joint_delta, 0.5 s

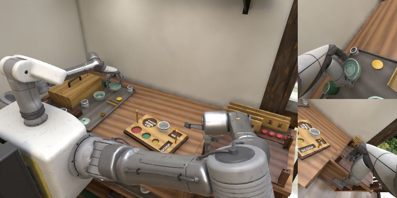R joints 41 122 -55 122 -81 32 -163, 447 -442 176, 0 0 -100, 100 9 0, 70, tips 12 8 134, 25 94 136, 6 94 135, -11 94 131. L joints 55 51 -45 84 66 -60 10, 785 286 72, 1 -1 -100, -88 48 -2, 72, tips 11 -6 134, 26 -93 136, 7 -94 135, -11 -44 64. Torso joints 642. Base. Camera -247 -572 866, 71 41 -57, 49 -87 -2

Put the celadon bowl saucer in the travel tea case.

R499499500500498499501501t500499500m500500500r500500500 L513473472678353393788485t501482500i499509500m500510499r500498496 T501 B500500500
